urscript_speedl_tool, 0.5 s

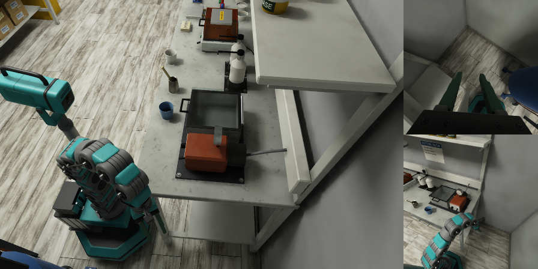R -146 883 232, 24 90 -37, -89 5 -46, 42. Camera 1715, 1 80 60, 100 -1 0

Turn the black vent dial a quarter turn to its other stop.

speedl(in_tool([-0.075, -0.080, -0.150, 0.29, 0.31, -0.52]), a=5)
rq_move(121)
